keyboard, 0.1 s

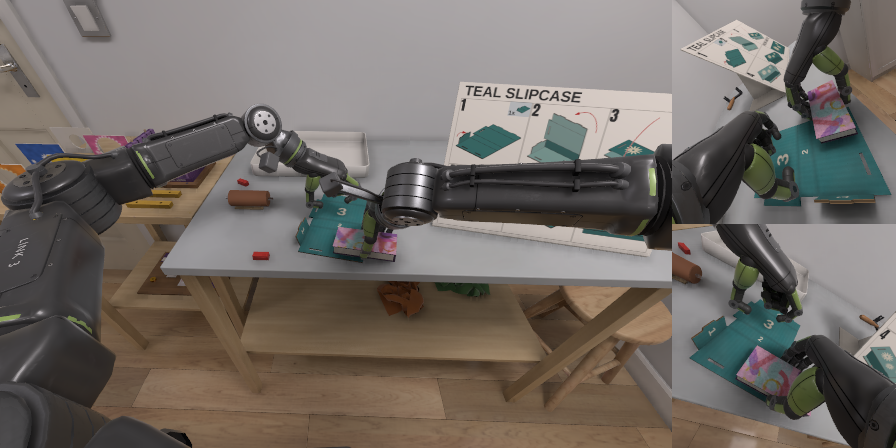R 62 379 380, -17 99 3, 16 0 99, 51, tips 17 12 124, 22 79 125, 4 79 125, -13 78 121, -28 77 109. L -3 364 472, 16 99 -2, -98 16 -9, 29, tips 16 -16 107, 16 -77 108, 6 -44 74, -10 -40 66, -21 -39 59. Base. Head 21 41. Camera 1208, 0 66 75, 100 0 0

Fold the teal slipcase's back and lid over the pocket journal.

R> d8 w4 x15 index 0 -1 -1 L> d16 f2 w13 q3 j3
